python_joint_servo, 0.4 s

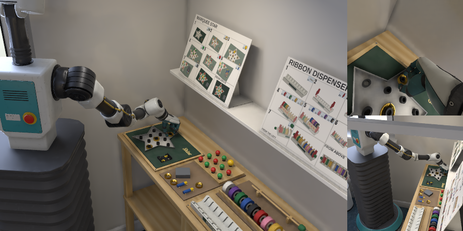R joints 36 14 34 -22 -47 58, 568 -459 29, 0 -1 -100, 61 -80 1, 16, tips 16 25 124, 16 68 125, 7 45 63, -10 43 56, -22 42 51. Torso joints 447. Base. Camera -1242 -598 1160, 87 6 -49, 8 -100 1
arm.servo_j([0.628, 0.247, 0.597, -0.376, -0.813, 1.017])
arm.gripper.move(0.016)
arm.move_thumb(0.016, 0.025, 0.124)
arm.move_index(0.016, 0.068, 0.125)
arm.move_middle(0.007, 0.045, 0.063)
arm.move_ring(-0.010, 0.043, 0.056)
arm.move_little(-0.022, 0.042, 0.051)
torso.move(0.447)
base.move(0.000, 0.000, 0.000)

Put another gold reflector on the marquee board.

arm.servo_j([0.634, 0.245, 0.579, -0.385, -0.800, 1.025])
arm.gripper.move(0.021)
arm.move_thumb(0.015, 0.022, 0.124)
arm.move_index(0.015, 0.071, 0.125)
arm.move_little(-0.021, 0.041, 0.051)
